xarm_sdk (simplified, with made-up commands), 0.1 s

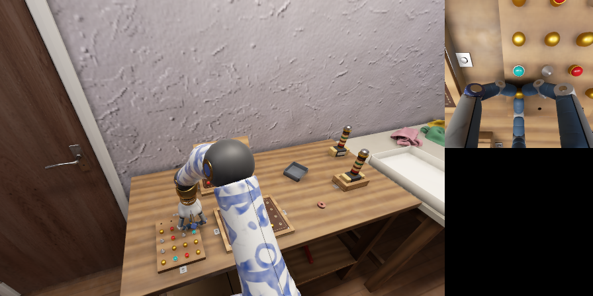R 518 87 18, -1 0 -100, 52 86 -1, 12, tips 0 -13 133, 13 7 133, -13 7 133. Base. Camera 23 123 730, 78 -26 -57, -32 -95 0
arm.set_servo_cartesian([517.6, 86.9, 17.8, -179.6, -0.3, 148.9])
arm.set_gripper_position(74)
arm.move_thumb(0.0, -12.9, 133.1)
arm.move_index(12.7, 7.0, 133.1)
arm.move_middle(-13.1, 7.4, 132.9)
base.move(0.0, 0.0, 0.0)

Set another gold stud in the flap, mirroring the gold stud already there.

arm.set_servo_cartesian([517.5, 86.8, 16.2, -179.5, -0.4, 148.9])
arm.set_gripper_position(0)
arm.move_thumb(0.0, -8.9, 129.1)
arm.move_index(5.7, 3.0, 127.1)
arm.move_middle(-6.1, 3.4, 126.9)
base.move(0.1, -0.2, 0.0)
